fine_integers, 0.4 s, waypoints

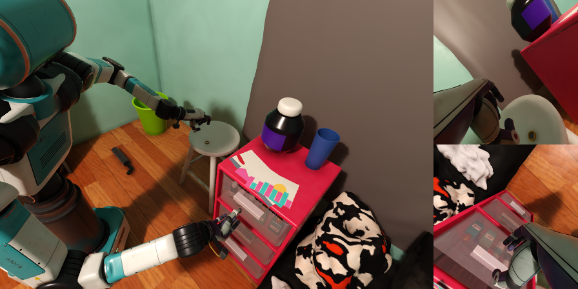R 647 -51 247, 71 71 0, 0 0 -100, 51, tips 15 16 122, 21 84 123, 4 80 123, -12 81 120, -28 81 106. L 510 416 263, 40 15 -91, -85 -32 -42, 19, tips 17 -22 105, 17 -74 105, 6 -37 87, -8 -31 78, -18 -32 70. Camera 548 -412 904, 3 74 -67, 100 1 5
64738,-5084,24709,-14795,6111,-6150,5106,1472,1581,12211,2090,8376,12283,408,7999,12332,-1235,8087,11976,-2779,8116,10640,51048,41604,26303,-22747,15652,-3528,1874,1660,-2171,10456,1671,-7434,10501,629,-3654,8709,-835,-3092,7766,-1813,-3196,7015

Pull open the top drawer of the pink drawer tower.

68024,-1502,24579,-14811,6119,-6147,4179,1462,1712,12207,2090,7748,12280,410,7023,12331,-1234,7191,11978,-2780,7899,10732,50987,41542,26345,-22730,15681,-3537,1894,1664,-2129,10440,1646,-7472,10471,625,-3661,8723,-845,-3091,7750,-1743,-3218,7040
